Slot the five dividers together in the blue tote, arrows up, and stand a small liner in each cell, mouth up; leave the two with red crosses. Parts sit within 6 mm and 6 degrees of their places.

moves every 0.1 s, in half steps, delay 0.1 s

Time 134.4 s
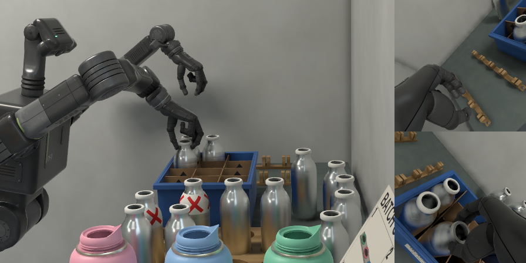C512 R487606712502600498599498514029t516523624i524567625m506567625r490542556l478542551e444543633 L491580803500600500407500538026t515473624i521432626m504433625r491467567l480467562e410574840

Rt497488499
Rt498489499i499506501m500503500
R497500497t499496500i499506501m499505501
Rt499500500i499506500m498505501
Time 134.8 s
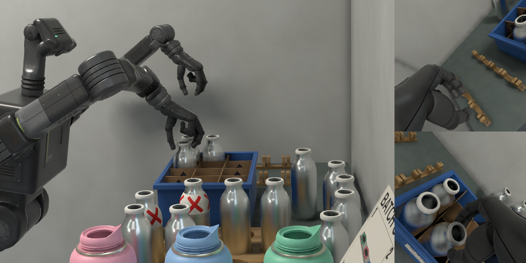C512 R487605712502600498599498514047t512509624i523572625m507571624r490543556l478542551e444543633 L491580803500600500407500538026t515473624i521432626m504433625r491467567l480467562e410574840

Ri499504500m498505501
R498498499i499504499m498505500
Ri499505500m499505500
Ri500505500m499504500
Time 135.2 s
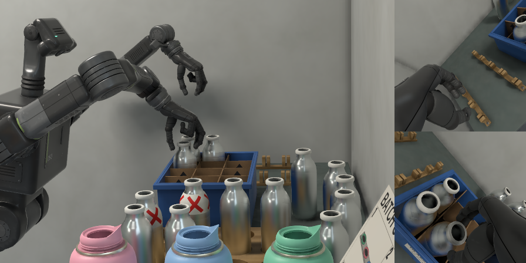C512 R487606712502600498599498514054t511509624i521579626m505577626r490543556l478542551e444543633 L491580803500600500407500538026t515473624i521432626m504433625r491467567l480467562e410574840

Ri500504500m499505500
Rm500504500
Rm500503500
hold
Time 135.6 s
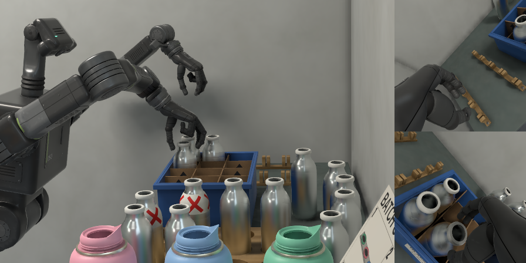C512 R487606712502600498599498514058t511509624i521584626m504582625r490543556l478542551e444543633 L491580803500600500407500538026t515473624i521432626m504433625r491467567l480467562e410574840

R498480499t504498501i503502500m502503500r500497510l501497509
R499448497
R503432479501504498500i502502500
R511442446500508500500r500500502l500500502
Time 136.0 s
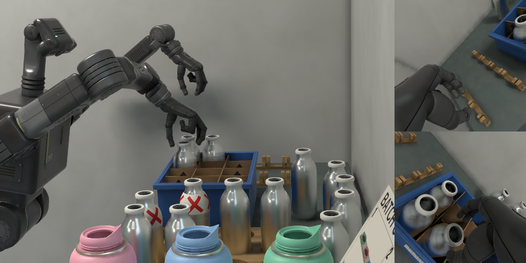C512 R487601712502600498599498514063t514508624i523585625m506586625r490540563l479539558e442541633 L491580803500600500407500538026t515473624i521432626m504433625r491467567l480467562e410574840

R521460417500512500500r500500501
R528478401500514500500
R530490397502514501500
R530492397502514501500e474512436
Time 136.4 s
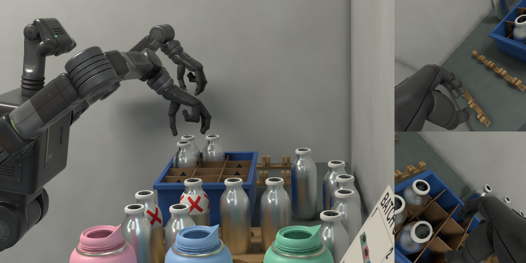C512 R492592697503600498600498506064t515507625i524586625m506586625r490540566l479539560e438540621 L491580803500600499407500538026t515473624i521432626m504433625r491467567l480467562e410574840

R527490398500514500500e469508441
R528490397500516500500e471508448
R527492398500516500500
R528496397500516500500
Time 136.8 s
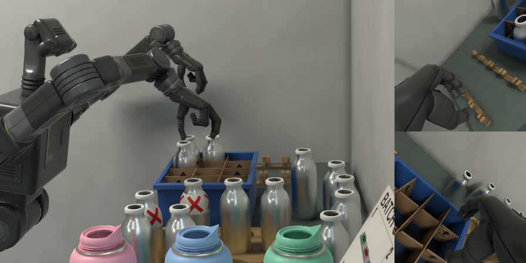C512 R497591678502600499600498497064t515507625i524586625m506586625r490540566l479539560e432542608 L491580803500600500407500538026t515473624i521432626m504433625r491467567l480467562e410574840

R529500395500514500500
R529504395500514500500
R528506397500514500500
R528506397500516500500
